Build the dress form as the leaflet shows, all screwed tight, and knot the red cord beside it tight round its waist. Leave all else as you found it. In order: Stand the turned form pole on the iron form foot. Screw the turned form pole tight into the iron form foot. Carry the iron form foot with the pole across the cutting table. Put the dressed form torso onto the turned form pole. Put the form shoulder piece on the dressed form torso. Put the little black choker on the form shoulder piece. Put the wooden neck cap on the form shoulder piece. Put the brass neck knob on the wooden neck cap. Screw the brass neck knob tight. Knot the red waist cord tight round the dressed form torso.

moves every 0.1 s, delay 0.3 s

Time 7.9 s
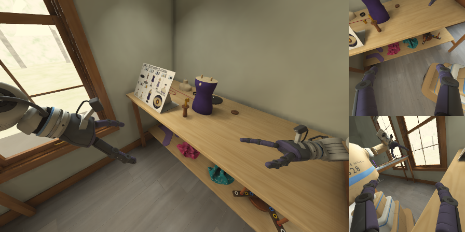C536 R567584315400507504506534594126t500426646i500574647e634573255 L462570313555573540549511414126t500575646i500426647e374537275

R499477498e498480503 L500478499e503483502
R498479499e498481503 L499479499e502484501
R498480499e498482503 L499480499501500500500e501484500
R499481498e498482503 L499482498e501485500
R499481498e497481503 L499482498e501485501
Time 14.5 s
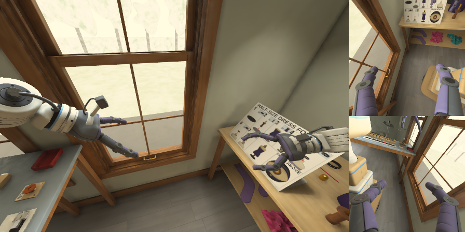C536 R569593320408538511496464593087t500446646i500550647e636563256 L462571318555573541549511414126t500575646i500426647e377542282

R510514492519491475500t500501500
R514516490517491474500
R519516488515492474500
R526516485512493474500t500501500
R535515483507495478500
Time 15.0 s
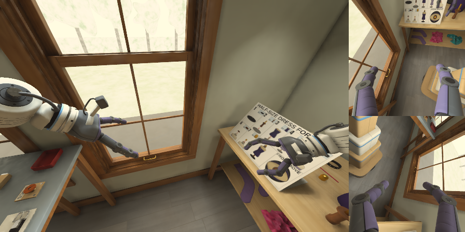C536 R575602318430569519459439568077t500451646i500545647e639557252 L462571318555573541549511414126t500575646i500426647e377542282

R543513482503498482500
R548510481499501486500
R552507480496503489500
R555505479496503491500
R554503480496502491500
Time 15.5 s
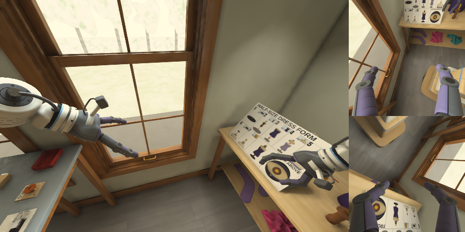C536 R595611310461588526430453554077t500452646i500547647e642549243 L462571318555573541549511414126t500575646i500426647e377542282

R554503479496500491500
R553503479497498490500
R552503480497495489500
R551504480497492488500e498487500
R550508482496486487500e497483508
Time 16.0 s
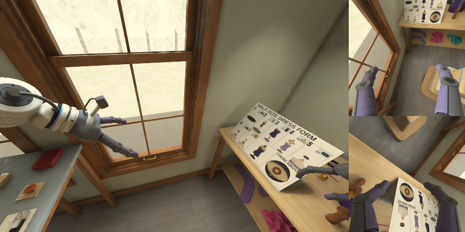C536 R626614300477595521425469559077t500452646i500547647e642540233 L462571318555573541549511414126t500575646i500426647e377542282

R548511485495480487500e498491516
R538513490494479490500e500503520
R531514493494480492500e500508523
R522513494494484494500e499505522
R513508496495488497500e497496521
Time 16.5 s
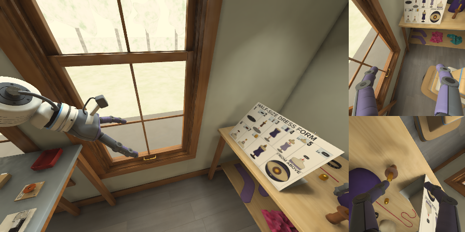C536 R655619291494599510408491538077t500452646i500547647e641533234 L461571318555573541549511414126t500575646i500426647e377542282

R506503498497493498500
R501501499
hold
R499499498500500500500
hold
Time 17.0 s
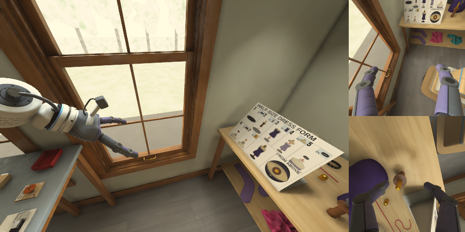C536 R664625289500600500401500516077t500452646i500547647e640534244 L461571318555573541549511414126t500575646i500426647e377542282

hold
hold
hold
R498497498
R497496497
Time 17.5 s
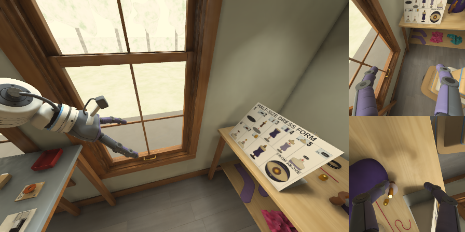C536 R664625289500600500401500516077t500452646i500547647e640534245 L461571318555573541549511414126t500575646i500426647e377542282

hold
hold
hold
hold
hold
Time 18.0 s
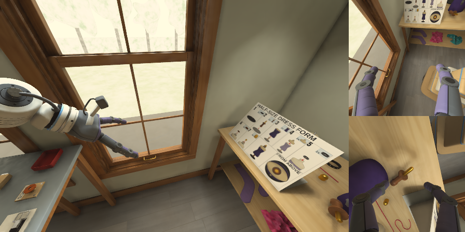C536 R664625288500600500401500516077t500452646i500547647e640534244 L461571318555573541549511414126t500575646i500426647e377542282

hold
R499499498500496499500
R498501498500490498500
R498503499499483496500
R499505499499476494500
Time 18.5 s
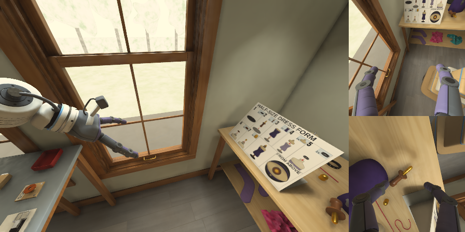C536 R664625288500600500401500516077t500452646i500547647e640534244 L461571318555573541549511414126t500575646i500426647e377542282

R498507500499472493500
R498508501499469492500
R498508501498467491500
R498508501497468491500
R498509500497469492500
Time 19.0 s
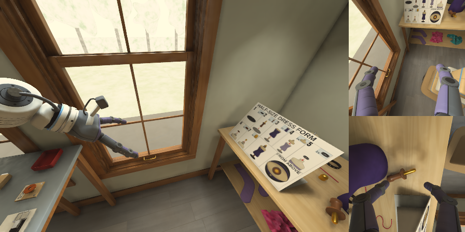C536 R664628289510599500404510474077t500452646i500547647e640533244 L461571318555573541549511414126t500575646i500426647e377542282

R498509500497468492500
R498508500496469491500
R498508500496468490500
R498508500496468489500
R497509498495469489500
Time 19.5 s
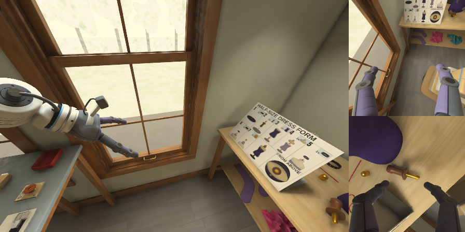C536 R663634290525597505439519423077t500452646i500547647e639531245 L461571318555573541549511414126t500575646i500426647e377542282

R497509498495470489500
R497508498496469488500
R497508497496469486500
R496508496496471485500
R495508495497472483500
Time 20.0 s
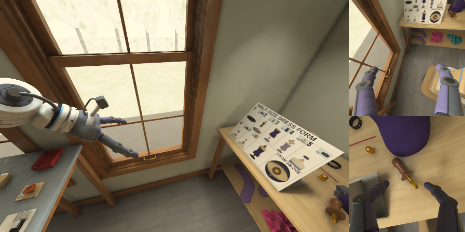C536 R663640291538591515498518402077t500452646i500547647e639531247 L462571318555573541549511414126t500575646i500426647e377542282

R494508493498473481500e502512501
R492506492502480482500
R490504491505486483500
R490501492506492487500
R495498491506497491500
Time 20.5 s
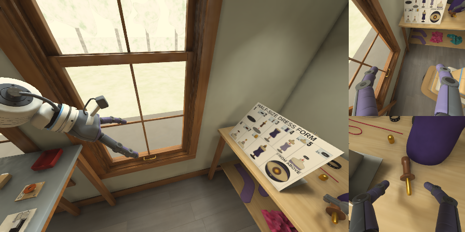C536 R661645289553578535551503414077t500452646i500547647e640534247 L462571318555573541549511414126t500575646i500426647e377542282

R499497493504500495500
hold
hold
hold
R499498500
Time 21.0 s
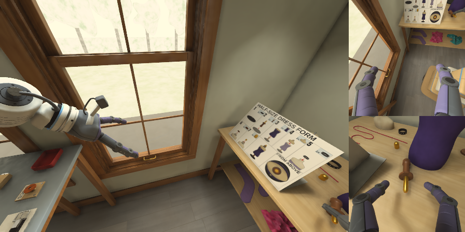C536 R658645285562565545559499419077t500452646i500547647e642547241 L462571318555573541549511414126t500575646i500426647e377542282

hold
R499498500
R499498501
hold
hold
hold
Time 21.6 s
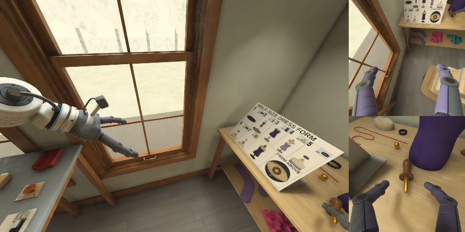C536 R659645286562564545559500419077t500452646i500547647e642547240 L462571318555573541549511414126t500575646i500426647e377542282

R501501500
R504505502
R508510505
R511514508500499500500
R512516509
R511515508
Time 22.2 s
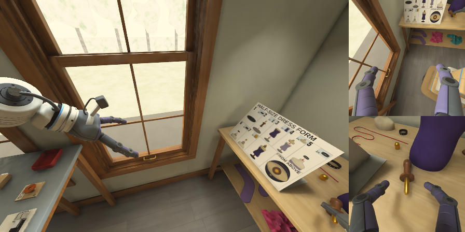C536 R660646287562564545559500419077t500452646i500547647e642549239 L462571318555573541549511414126t500575646i500426647e377542282

R509513508
R507510506
R505506503
R502503501
R501500500
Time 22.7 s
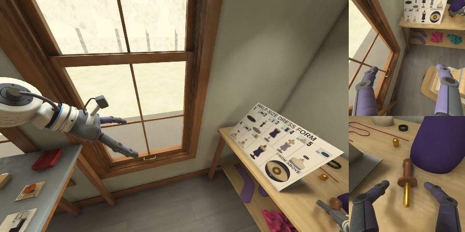C536 R666655292561564546560500420077t500452646i500547647e641561230 L462571318555573541549511414126t500575646i500426647e377542282

hold
R499498499
hold
Rt500504500i500495500
hold
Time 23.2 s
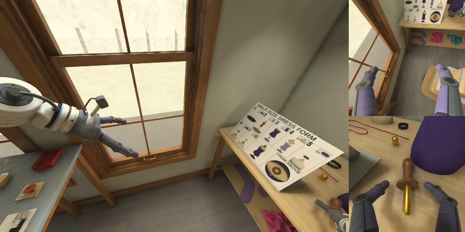C536 R668658293561564546560500420077t500452646i500547647e640565228 L462571318555573541549511414126t500575646i500426647e377542282

Rt500504500
Rt500503500i500495500
Rt500504500i500495500
Rt500504500i500495500
Rt500505500i500495500
Rt500505500i500495500
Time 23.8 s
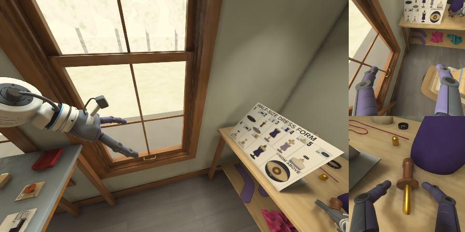C536 R668658293561564546560500420067t500457646i500541647e640565228 L462571318555573541549511414126t500575646i500426647e377542282

Rt500505500i500495500
Rt500505500i500495500
Rt500505500i500495500
Rt500505500i500495500
Rt500505500i500494500
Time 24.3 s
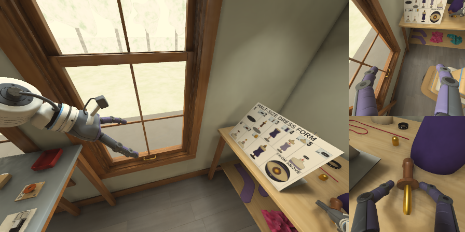C536 R668658293561564546560500420053t500464646i500534647e640565228 L462571318555573541549511414126t500575646i500426647e377542282

Rt500504499i500494499
Rt500512497i500482495
Rt500520494i500470490
Rt500522493i500467487
Rt500523492i500466487
hold
R499497499
R497494498
R495491496
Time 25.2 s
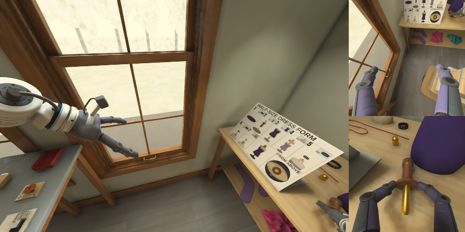C536 R668658293561564546560500420043t500470646i500529646e640565228 L462571318555573541549511414126t500575646i500426647e377542282

R491485493501501501500
R488481490503502503500
R488480490507504508500
R489481490510506514500
R493484490512510520500
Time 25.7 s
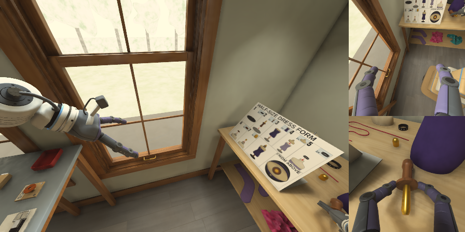C536 R666655292561565546560501420042t500470646i500529646e641559231 L461571318555573541549511414126t500575646i500426647e377542282

R497487491514513523500
R500490492515515525500
R501492493514515527500
R502492493511515527500
R502491493509516527500
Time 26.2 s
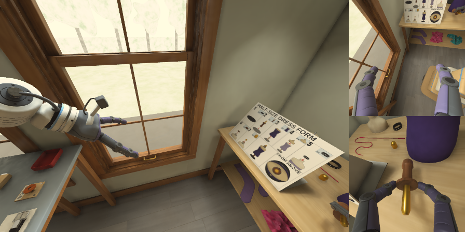C536 R661646287548572551542532415042t500470646i500529646e640540247 L462571318555573541549511414126t500575646i500426647e377542282

R501490493508517528500
R501490493507517527500
R501490492505518527500
R501489492503518528500
R500488492501518528500e500498498
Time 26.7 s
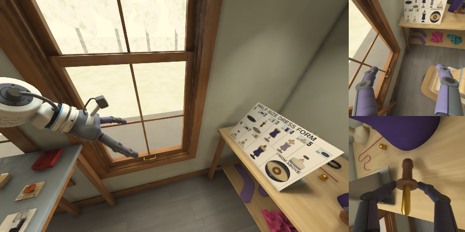C536 R661643283524580555491559420042t500470646i500529646e639532248 L461571318555573541549511414126t500575646i500426647e377542282

R500489491500518528500
R500490490498518527500
R499491490496518526500
R499495491495516524500
R499500493495514521500
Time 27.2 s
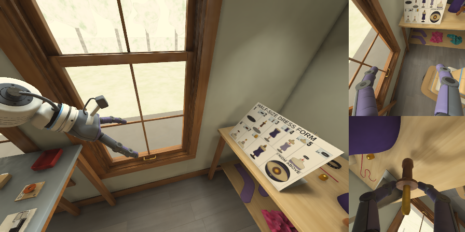C536 R662638279498583555437542435042t500470646i500529646e639530246 L461571318555573541549511414126t500575646i500426647e377542282

R499506495497510514500
R499510496498506508500
R499509498499502504500
R499506499
hold
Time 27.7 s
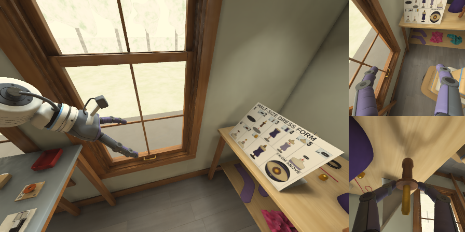C536 R661637275479583551411505454042t500470646i500529646e641535240 L461571318555573541549511414126t500575646i500426647e377542282

hold
hold
R499500499
R499502499
R499503499
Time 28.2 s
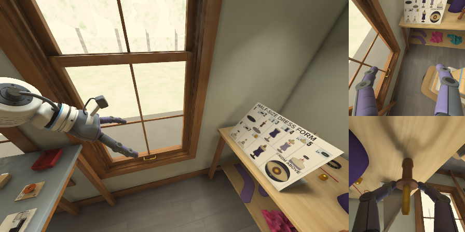C536 R661641275476583551410501456042t500470646i500529646e641539238 L461571318555573541549511414126t500575646i500426647e377542282

R499503499
R499503499
R499503499
R500504499
R499503499
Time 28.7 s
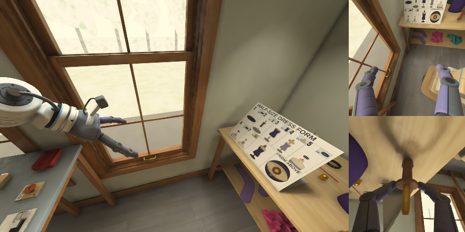C536 R661643275476583551410501456042t500470646i500529646e642540238 L461571318555573541549511414126t500575646i500426647e377542282

R499498498
hold
hold
R499498499
hold
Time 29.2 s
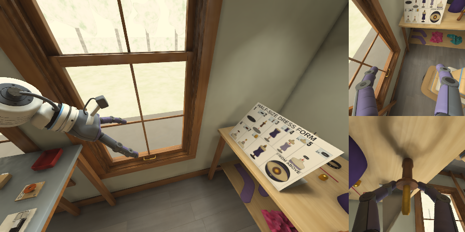C536 R661644275476583551410502456042t500470645i500529646e642542237 L462571319555573541549511414126t500575646i500426647e377542282

hold
Rt500517496i500474492
Rt500506499i500491498
Rt500499500i500501500
Rt500497500i500503500
Rt500495500i500505500
Rt500489500i500511500
Rt500491500
Rt500494500i500506500
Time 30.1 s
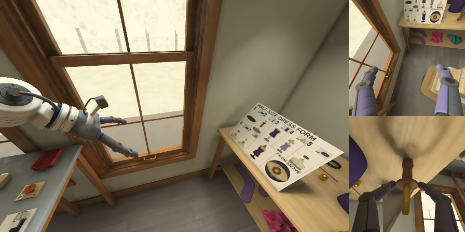C536 R661644275476583551410501456048t500467646i500532647e642542237 L461571318555573541549511414126t500575646i500426647e377542282

Rt500499500
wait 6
R499498500497500499500
R499498500494500497500
R499497500491500495500
R498496501488500494500
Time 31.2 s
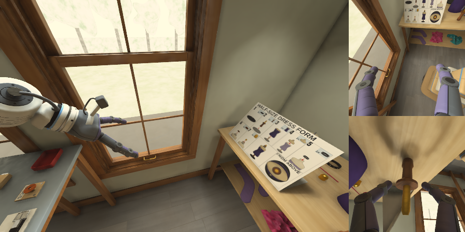C536 R661644275476583551410501456066t500459646i500541647e642542237 L461571318555573541549511414126t500575646i500426647e377542282

R498496501485500493500
R498497501484500493500
R498497501484500493500
R498497501484500493500
R498497501485500493500
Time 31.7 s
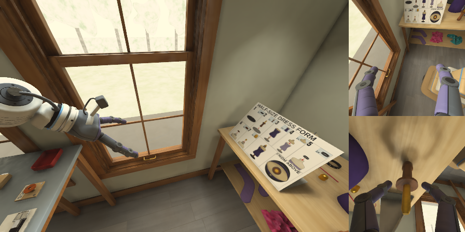C536 R661644275485593534410501456066t500459646i500541647e639531245 L461571319555573541549511414126t500575646i500426647e377542282

R498497501486500494500
R498498501490500495500
R498498500493500497500
R499498499
hold
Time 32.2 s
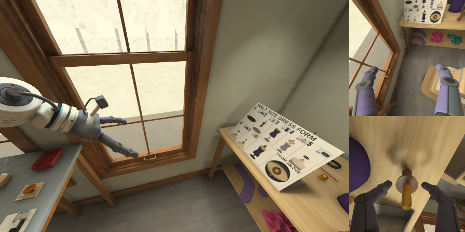C536 R661644275497600506410500456066t500459646i500541647e633525259 L461571318555573541549511414126t500575646i500426647e377542282

hold
hold
hold
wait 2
R500498498
hold
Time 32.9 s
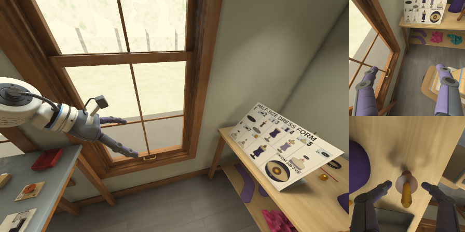C536 R661644276500600500410500456066t500459646i500541647e631525263 L462571318555573541549511414126t500575646i500426647e377542282

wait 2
R499497499500500499500t500505500i500495500
hold
Rt500505500i500495500
Rt500505500i500495500
Rt500505500i500495500
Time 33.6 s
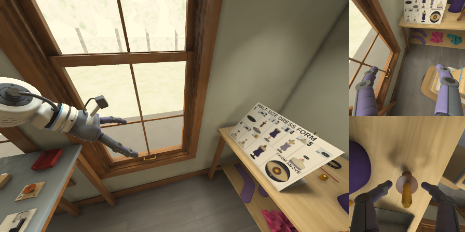C536 R661644275500600500410500456062t500461646i500539647e631525263 L461571318555573541549511414126t500575646i500426647e377542282

Rt500505500i500495500
Rt500505500i500495500
Rt500505500i500495500
Rt500501500i500499500
Rt500506499i500489498
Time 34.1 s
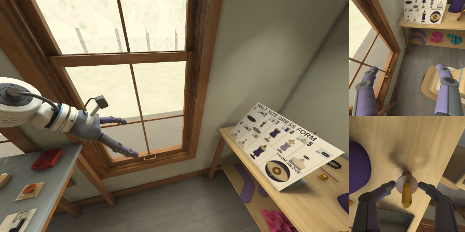C536 R661644275500600500410500456048t500468646i500532647e631524263 L462571318555573541549511414126t500575646i500426647e377542282

Rt500512496i500480494
Rt500517495i500474492
R500497499i500476492
R500492499t500518495i500475492
R499486498
R500477496
R503469492500502500500
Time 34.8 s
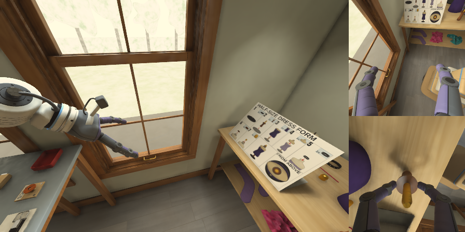C536 R661644275500600500410500456043t500470646i500530646e631524263 L461571318555573541549511414126t500575646i500426647e377542282

R508466482500504500500e493478491
R513468470500507501500e496481486
R518472459500509501500
R522477452500510500500
R523482447500511500500
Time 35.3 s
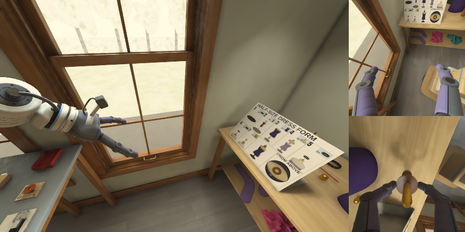C536 R663631271501600500409501459043t500470646i500530646e628514260 L461571318555573541549511414126t500575646i500426647e377542282

R521485446500511500500
R519488449500509500500
R517490455499507500500
R512493466499505499500
R507495477499503499500
